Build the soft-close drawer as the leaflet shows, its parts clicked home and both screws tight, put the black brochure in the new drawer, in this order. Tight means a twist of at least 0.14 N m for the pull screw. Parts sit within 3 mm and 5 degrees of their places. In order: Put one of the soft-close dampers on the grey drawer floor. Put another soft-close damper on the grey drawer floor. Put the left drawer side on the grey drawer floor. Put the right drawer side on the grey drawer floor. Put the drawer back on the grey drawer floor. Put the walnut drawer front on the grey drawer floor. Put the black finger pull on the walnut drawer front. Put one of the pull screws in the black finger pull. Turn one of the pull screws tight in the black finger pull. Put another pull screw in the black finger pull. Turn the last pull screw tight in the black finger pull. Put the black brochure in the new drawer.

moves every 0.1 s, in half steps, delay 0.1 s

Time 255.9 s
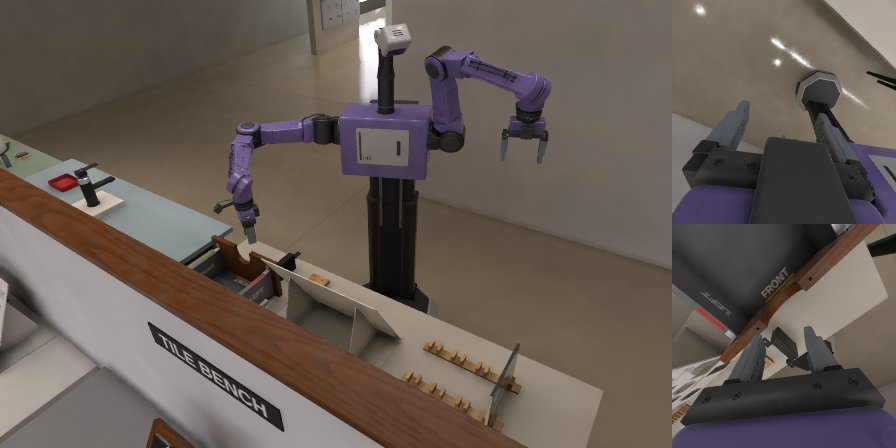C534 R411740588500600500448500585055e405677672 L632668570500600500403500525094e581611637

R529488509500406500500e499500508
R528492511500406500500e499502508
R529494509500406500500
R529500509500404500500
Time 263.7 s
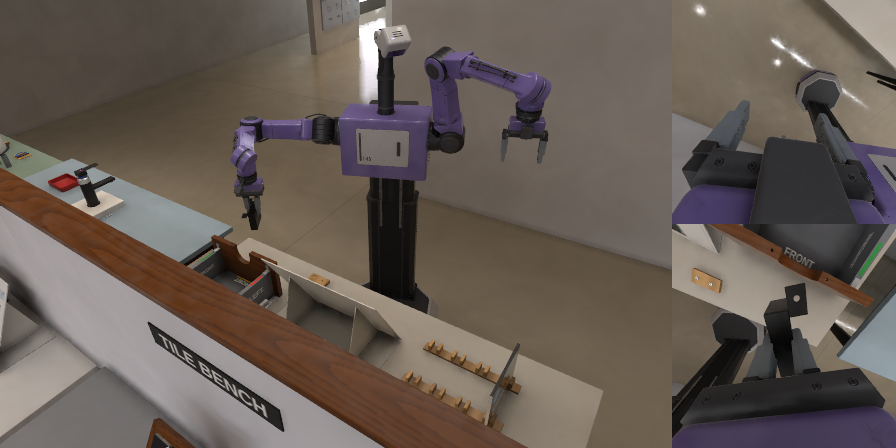C534 R411725604500600500401500515025e404678688 L632668570500600500403500525094e581611637

R463498458500592500500
R463500458500592500500
R463500458499594502500e499494459
R465498456499594502500
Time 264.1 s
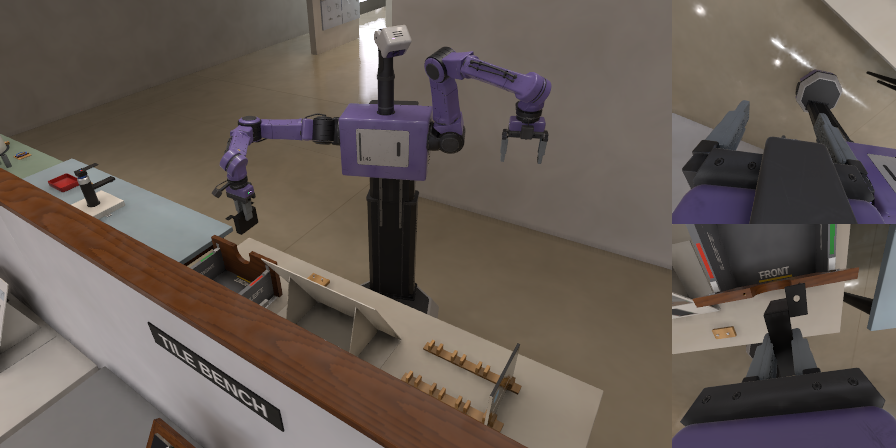C534 R404725596500600500426500567025e404675680 L632668570500600500403500525094e581611637

R465498456499594502500
R464498456499592502500
R464500456500594500500
R464500456500594500500
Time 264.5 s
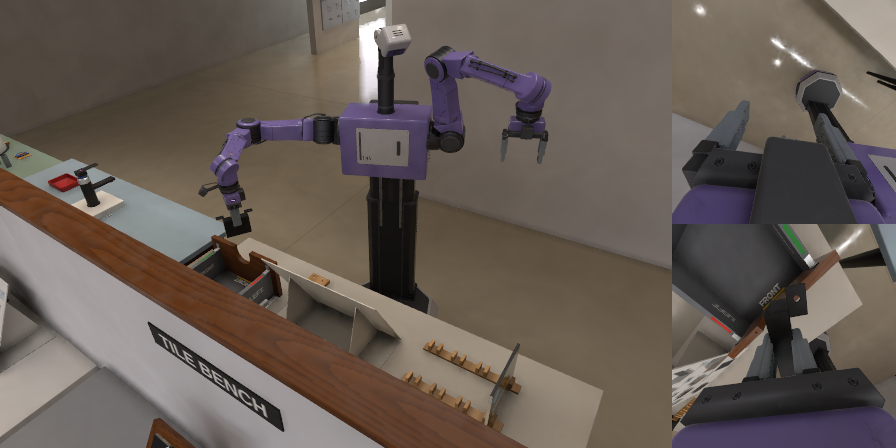C534 R397725588500600500476500597025e405674672 L632668570500600500403500525094e581611637

R467502459499592502500
R468506462499586502500
R476526469499576502500
R483548478499564502500
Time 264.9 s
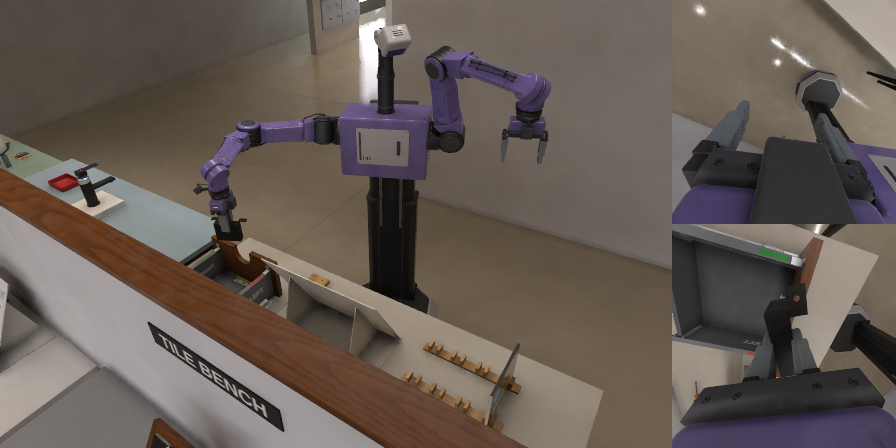C534 R392727581500600500530499595025e407674664 L632668570500600500403500525094e581611637

R491576490499552502500
R497590497498540499500
R499588502498526499500
R499570502e500530500 Le500498500
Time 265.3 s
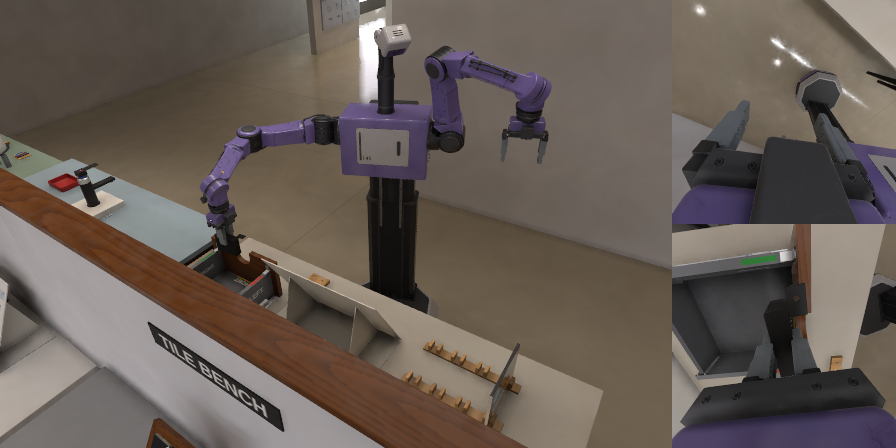C534 R390742580500600500555500584025e407679662 L632668570500600500403500525094e581611637

R501540503500504500500
R502516501
hold
hold
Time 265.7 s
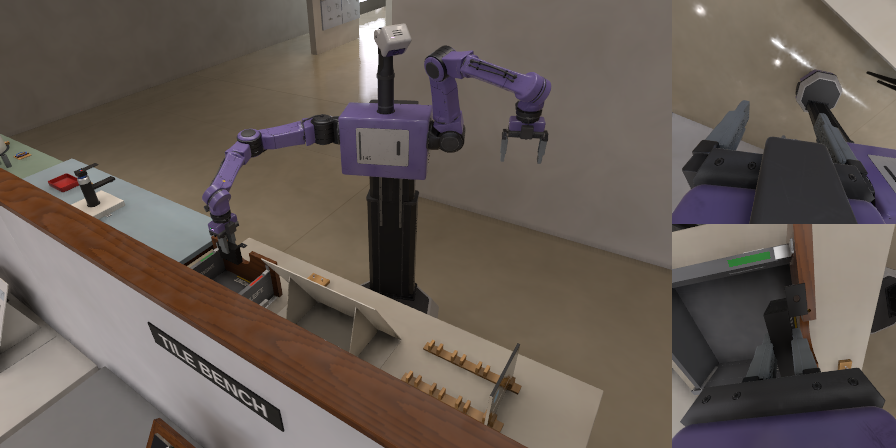C534 R390747580500600500556500583025e407681662 L632668570500600500403500525094e581610637

hold
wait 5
R516504502502502505500
R531510503505502508500
R535512505505502510500
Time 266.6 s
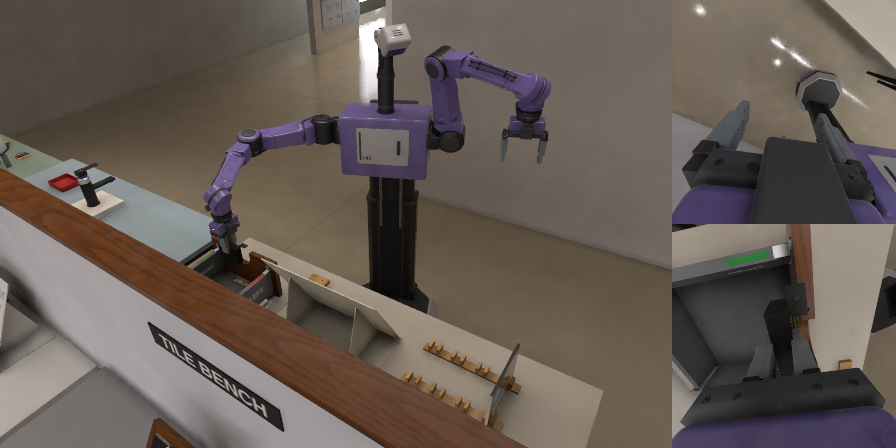C534 R393748580498600502557500582025e407681662 L632668570500600500403500525094e581610637

R526510504503500508500
R516512502502500505500
R510514502
R504512500502500501500
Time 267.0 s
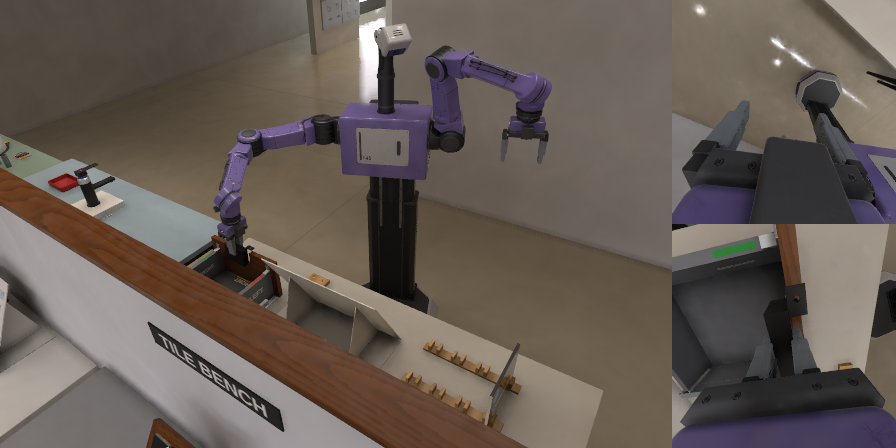C534 R396750581494600503557501582025e407682661 L632668570500600500403500525094e581610637

hold
hold
hold
hold
hold
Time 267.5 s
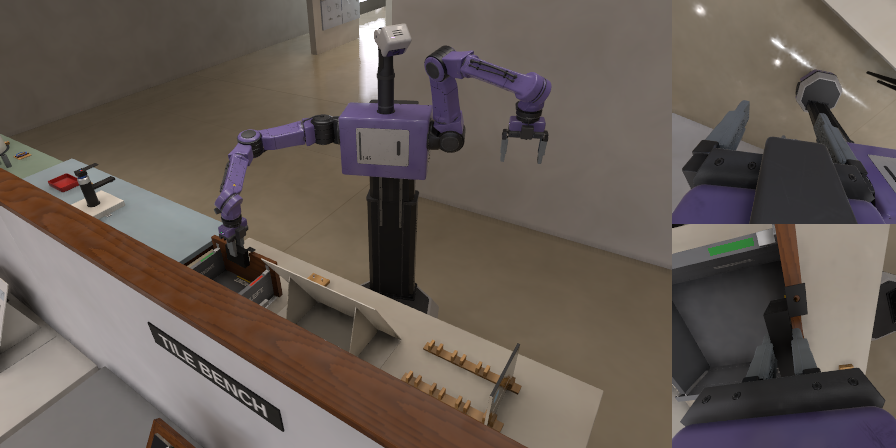C534 R397751581494600504557500582025e407682661 L632668570500600500403500525094e581610637

R502506501
R504512501
R507512498
R508506497
hold
